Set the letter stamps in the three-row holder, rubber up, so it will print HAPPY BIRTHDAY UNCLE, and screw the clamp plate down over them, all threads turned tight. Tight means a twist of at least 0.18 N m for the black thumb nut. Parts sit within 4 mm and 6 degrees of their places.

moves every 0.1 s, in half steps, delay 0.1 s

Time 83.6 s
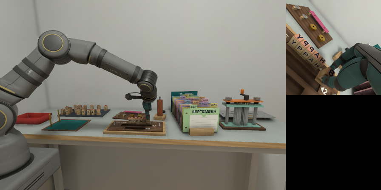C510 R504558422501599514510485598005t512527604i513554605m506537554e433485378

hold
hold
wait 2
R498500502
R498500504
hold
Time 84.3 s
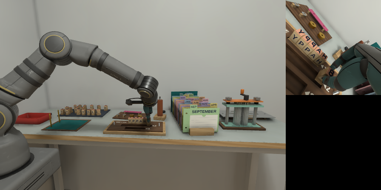C510 R505560421502598518511482598005t512527604i513554605m506537554e434486378

hold
hold
R500502498504500500500
R502506494506502500500
R502508494506502500500
R502508496
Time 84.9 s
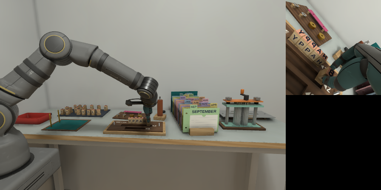C510 R505561421502598520511480597005t512527604i513554605m506537554e434486377

R502504498496500500500
R502502498492500501500
R502504502484500503500
R502506506478500502500
R503508510476500502500
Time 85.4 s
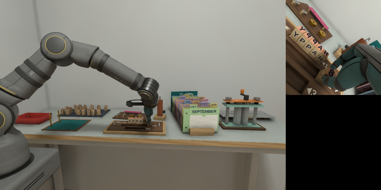C510 R505562420501599516512484598005t512528604i513554605m506537554e434487378

R505508510480500501500
R506506506488500501500
R502502504
R500500502498500500500
hold
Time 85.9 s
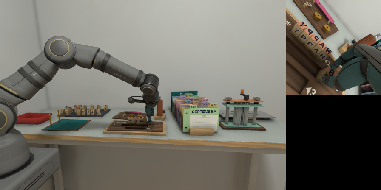C510 R506563422500600503512497599005t512528604i513554605m506537554e434489382

hold
Rt501505499i501494499m500501499
Rt500502500i500498500m500500499
Rt500499500i500501500m500499500
Ri500501500m500499501
